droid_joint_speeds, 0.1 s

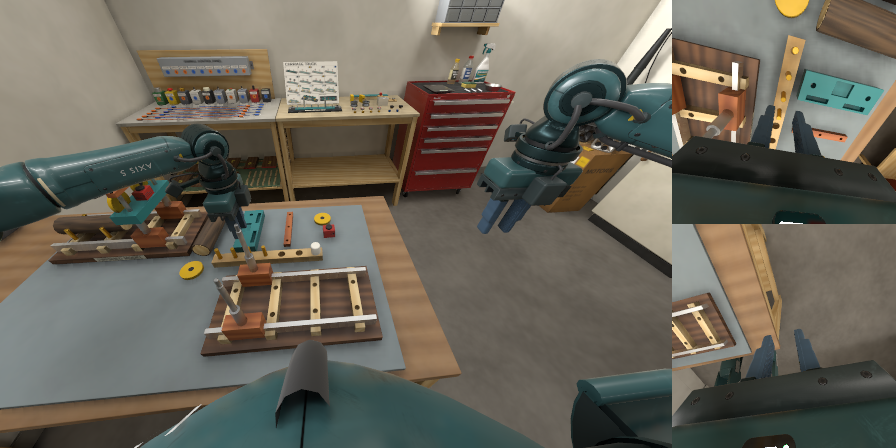R joints 109 72 -93 117 -78 101 -134, 378 -322 237, 0 0 -100, -2 -100 0, 30. L joints 91 36 -93 85 -89 87 -42, 526 185 135, 0 0 -100, 100 -2 0, 26. Torso joints 436. Base. Camera 112 -8 510, 73 -7 -67, -10 -100 0

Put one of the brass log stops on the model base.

[0.00, 0.00, 0.00, 0.00, 0.00, 0.00, 0.00, 0.73, -0.19, -0.04, -0.08, -0.08, -0.13, -0.20, -0.02, 0.76, 0.000, 0.000, 0.000, 0.00]
